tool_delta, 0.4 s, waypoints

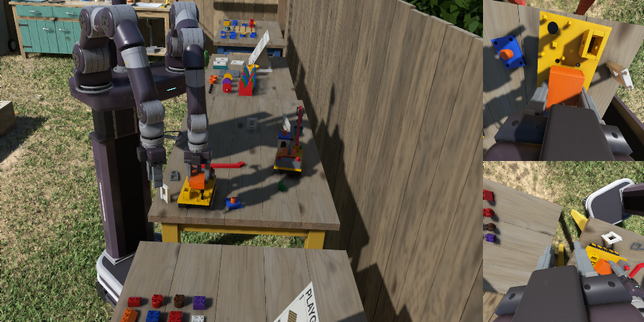R -241 672 1150, 0 100 1, -46 -1 89, 41. L -129 796 1381, 0 100 0, -100 0 7, 55. Base. Camera 1677, 2 46 89, 100 -4 0

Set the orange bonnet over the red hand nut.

R500500500500500500500 L500500501500500500490 B500500500
